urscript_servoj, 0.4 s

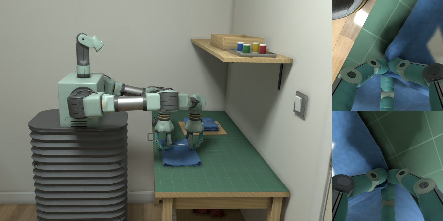R joints 96 8 -108 71 -106 91 -88, 567 -15 27, -1 0 -100, 52 -85 0, 3, tips 0 -10 146, 5 4 147, -10 6 146. L joints 78 11 -81 107 -144 124 113, 417 -19 27, 1 0 -100, 47 88 1, 3, tips 0 10 145, 4 -3 147, -11 -7 145. Torso joints 254. Base. Camera 301 -1573 672, 7 96 -28, 100 -7 3
servoj([1.6731, 0.1347, -1.8794, 1.2385, -1.8445, 1.5859, -1.5277]) # right
rq_move(250) # right
set_thumb([0.000, -0.010, 0.146]) # right
set_index([0.005, 0.004, 0.147]) # right
set_middle([-0.010, 0.006, 0.146]) # right
servoj([1.3585, 0.1904, -1.4224, 1.8600, -2.5108, 2.1564, 1.9653]) # left
rq_move(249) # left
set_thumb([0.000, 0.010, 0.145]) # left
set_index([0.004, -0.003, 0.147]) # left
set_middle([-0.011, -0.007, 0.145]) # left
set_torso([0.254])
set_base([0.000, 0.000, 0.0000])

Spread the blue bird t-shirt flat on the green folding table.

servoj([1.7555, 0.1428, -1.8643, 1.2581, -1.8023, 1.6574, -1.5604]) # right
rq_move(202) # right
set_thumb([0.000, 0.015, 0.130]) # right
set_index([-0.027, -0.016, 0.118]) # right
set_middle([0.019, -0.011, 0.122]) # right
servoj([1.4437, 0.1850, -1.3777, 1.8811, -2.4453, 2.2188, 1.9623]) # left
rq_move(210) # left
set_thumb([0.000, -0.013, 0.130]) # left
set_index([-0.026, 0.015, 0.118]) # left
set_middle([0.016, 0.010, 0.123]) # left
set_base([0.000, 0.000, 0.0001])
